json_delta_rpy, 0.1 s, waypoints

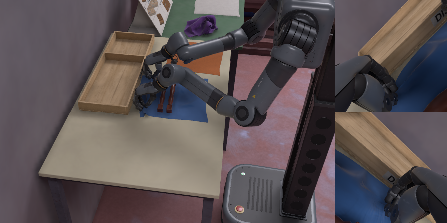R 627 -76 14, 8 -4 -100, 99 6 8, 0, tips 18 42 120, 25 57 122, 6 58 122, -14 59 121. L 606 132 14, 8 6 -99, -100 5 -8, 0, tips 17 -42 120, 24 -55 123, 6 -57 123, -13 -56 121. Base. Camera 227 1426 1120, 16 -75 -65, -98 -21 0

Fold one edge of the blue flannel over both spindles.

{"right": {"position": {"x": 2.5, "y": -0.6, "z": -0.8}, "rotation": {"roll": 0.0, "pitch": 0.2, "yaw": 0.0}, "thumb": {"thumb_x": -0.2, "thumb_y": 4.7, "thumb_z": -0.7}, "index": {"index_x": 0.0, "index_y": -2.5, "index_z": 0.0}, "middle": {"middle_x": 0.0, "middle_y": -2.2, "middle_z": 0.9}, "ring": {"ring_x": 0.2, "ring_y": -4.0, "ring_z": 0.0}}, "left": {"position": {"x": 1.6, "y": 0.4, "z": -2.1}, "rotation": {"roll": 0.1, "pitch": 0.7, "yaw": 0.1}, "thumb": {"thumb_x": 0.8, "thumb_y": -6.5, "thumb_z": -1.9}, "index": {"index_x": 0.0, "index_y": 4.8, "index_z": -0.8}, "middle": {"middle_x": 0.0, "middle_y": 1.5, "middle_z": -0.5}, "ring": {"ring_x": -0.1, "ring_y": 1.6, "ring_z": 0.0}}}
